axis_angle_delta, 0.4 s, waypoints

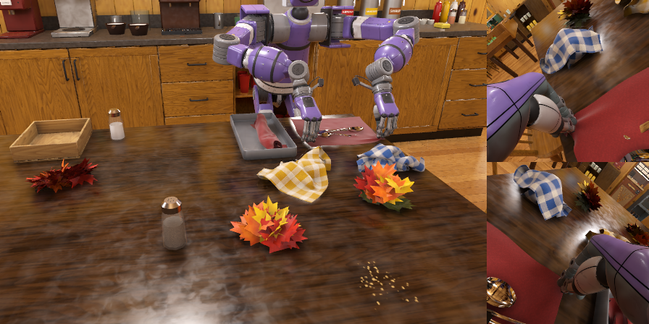R 644 -107 775, 1 0 -100, 100 5 1, 0, tips 14 46 125, 23 50 126, 4 48 126, -13 47 122. L 650 138 774, 1 0 -100, -100 5 -1, 0, tips 13 -44 125, 20 -50 126, 3 -48 126, -13 -47 122. Base. Camera 1755 -535 1258, -88 16 -44, 18 98 0

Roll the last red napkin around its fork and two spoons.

right position: 0.0 0.0 0.4; gripper: 2.2; thumb: 0.1 -1.8 0.0; index: -0.1 1.8 0.0; middle: 0.0 1.9 -0.1; ring: -0.1 2.1 0.0
left position: 0.0 0.0 0.4; rotation: 0.62 -0.59 -0.52 0.1; gripper: 2.6; thumb: 0.2 2.0 0.0; index: 0.1 -1.6 0.0; middle: 0.1 -2.2 -0.1; ring: 0.0 -2.0 0.0
base: 0.0 0.0 0.0
